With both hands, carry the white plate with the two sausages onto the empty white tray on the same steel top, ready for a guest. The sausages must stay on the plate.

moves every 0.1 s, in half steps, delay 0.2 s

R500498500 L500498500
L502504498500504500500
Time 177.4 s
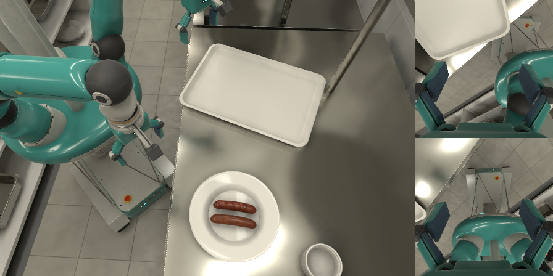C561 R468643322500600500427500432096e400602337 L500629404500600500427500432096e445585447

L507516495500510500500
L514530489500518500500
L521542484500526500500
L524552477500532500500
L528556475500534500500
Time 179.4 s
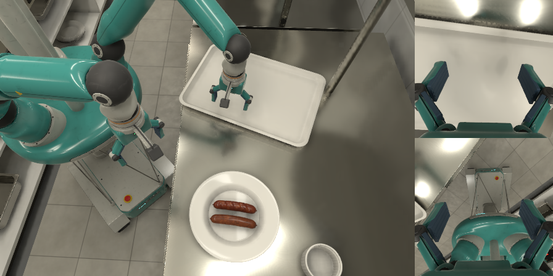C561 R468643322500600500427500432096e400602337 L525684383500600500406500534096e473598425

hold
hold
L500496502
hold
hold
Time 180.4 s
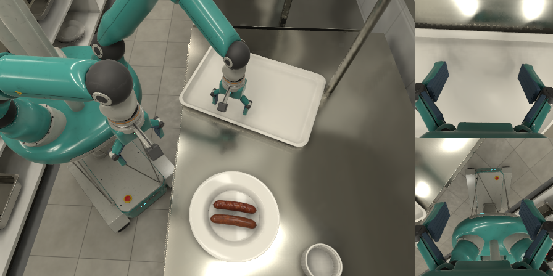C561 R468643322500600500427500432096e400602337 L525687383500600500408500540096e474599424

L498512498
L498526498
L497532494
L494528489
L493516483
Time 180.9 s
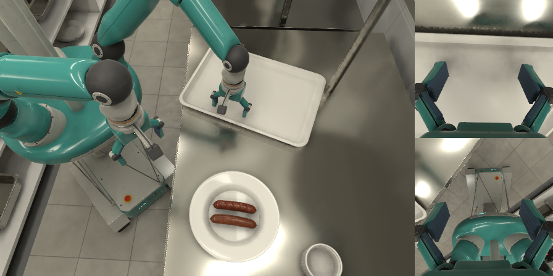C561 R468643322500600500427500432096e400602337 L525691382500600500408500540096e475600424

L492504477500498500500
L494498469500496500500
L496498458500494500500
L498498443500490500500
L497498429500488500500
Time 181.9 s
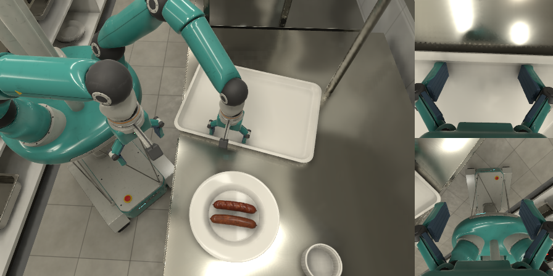C561 R468643322500600500427500432096e400602337 L523694356500600500404500527096e479608408

L503494481500496500500
L504486499
L502476512
L503470516
L502470512
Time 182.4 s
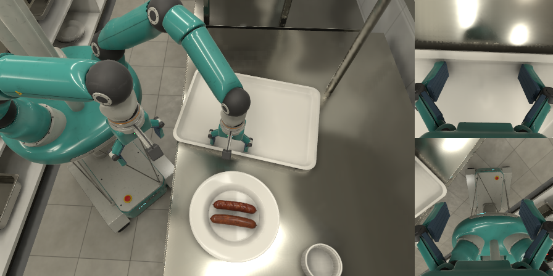C561 R468643322500600500427500432096e400602337 L524693350500600500403500523096e480611401

L501480506
hold
hold
R502506491503502495460 L498492502500500500460
R505514483506504489460 L500486502500498500460
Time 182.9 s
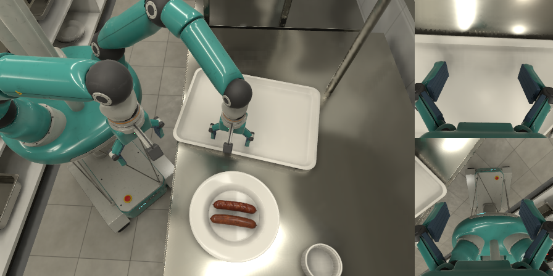C561 R468643322500600500427500432096e400602337 L525688352500600500403500523096e479609404

R507518472509506484460 L500480500496494503460
R511520470511506482500 L498478500493490507460
R510520468511506482460 L500478502490482514460
R509520470511506482460 L500480500489474518460
R509516470511506482460 L500480500488472521462
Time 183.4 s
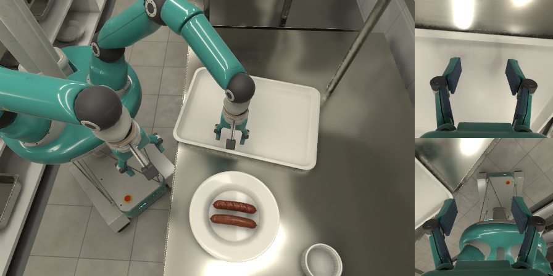C561 R470648315512599507425514436070e395601332 L524684352496600497402497518057e479608405

R507516470511506484460 L500480498488472521500
R507516470509506484469 L502480498487472519500
R507516470509506482500 L501480496487472519500
R507516470509506482500 L501480496486472521500
R507516470511506484500 L503480495486472521500
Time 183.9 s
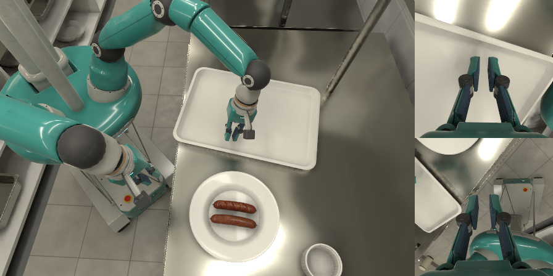C561 R473654307528595516425532442012e390601325 L525680351481597482402479493012e482611407

R509516470511506484500 L505482493487472519500
R508516468509506484500 L504486489487472519500
R506516468509506484500 L506488487486472521500
R507516470509506484500 L508490486486470521500
R509516472509506482500 L508494486487470519500
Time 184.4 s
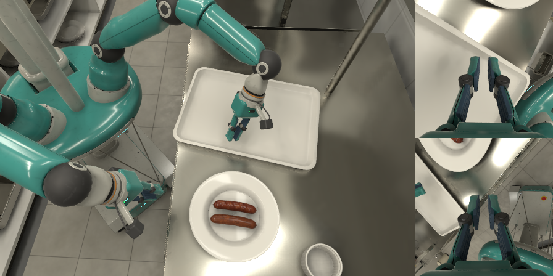C561 R475659298544587523428549451012e386603319 L526675349471588464413459472012e485613411

R507516472511506482500 L508496486487472519500
R507518470511506484500 L507496484485472519500
R509518470509506484500 L509500484486472521500
R509518472509506484500 L509502484487472519500
R509518474511506484500 L506504487487472519500
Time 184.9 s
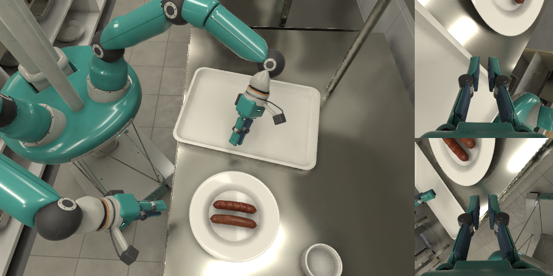C561 R477665290558577528434564460012e384606312 L529675344468576444433440457012e487615414

R509520474511506484500 L506504487485472519500
R511520474509508482500 L506504487485472519500
R512524477509508482500 L506506487488472521500
R513524481509506484500 L506506489488472521500
R513526483509506484500 L504508489487472519500
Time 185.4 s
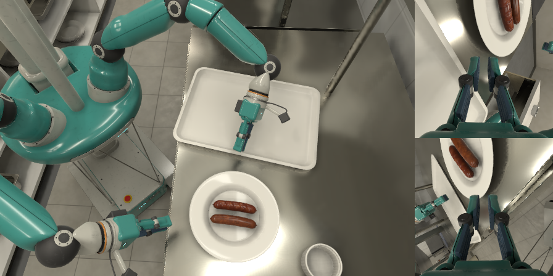C561 R480671282571564530443577471012e383612306 L531677340472563427458424451012e489616417

R516526487509506484500 L504508489487472519500
R513526494509506484500 L504508491487474517500
R512520498508504486500 L502506491488478514500
R510516500506504491500 L501504496492482512500
R506510501505502493500 L500502498495488507500
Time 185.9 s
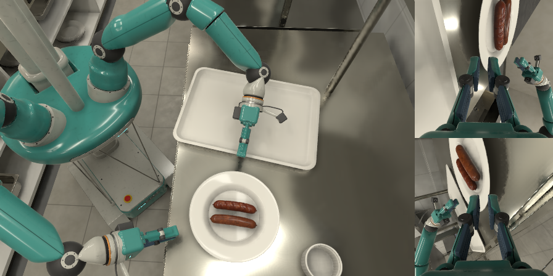C561 R484679279581550532454587481012e385620301 L532680337482549415485413453012e489616420

hold
R500498502
L500496500500500500500
hold
L498498500
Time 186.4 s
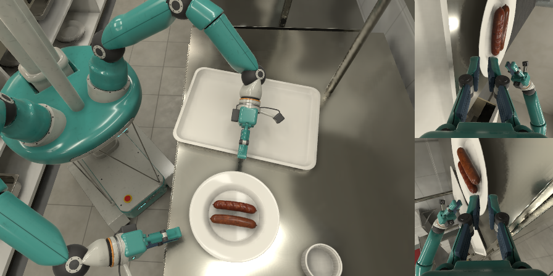C561 R486681279583546532457589484012e386623299 L532681336486546412492411455012e489616420

hold
R498494502
hold
R498494502
hold
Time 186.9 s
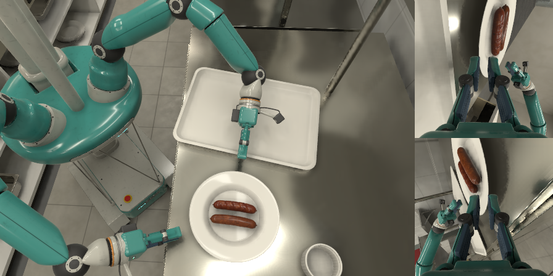C561 R486681279583546532457589484012e386623299 L532681336486546412493411455012e489616420

hold
hold
R511508506 L498508488
R525520512 L495520474
R535530516501502496500 L494528465496500501500
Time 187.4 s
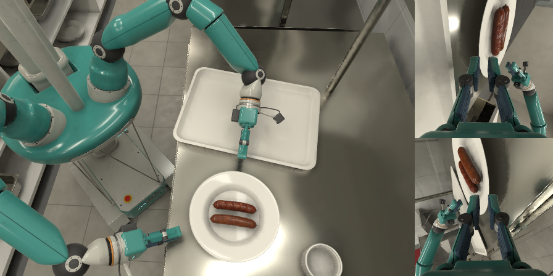C561 R486680279583546532457589484012e386622300 L532681336486546412493411455012e489616420

R537530514503502493500 L493528463494500501500
R533522514504500491500 L492522465490500502500
R531512513504500487500 L494514467486500503500
R529506513504500487500 L495506470486500503500
R525502512504500489500 L495502474488500502500
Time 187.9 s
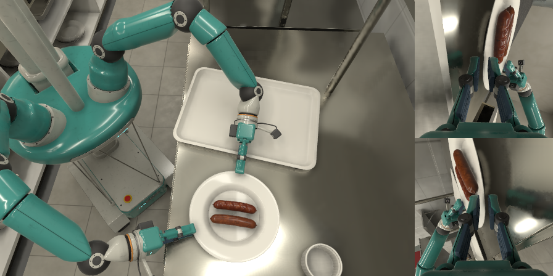C561 R495688282585540533462591486012e392630300 L531688326485540410494409460012e492622415

R514498508 L495498485
hold
hold
hold
R498498500500500500488 L500498500500498500488
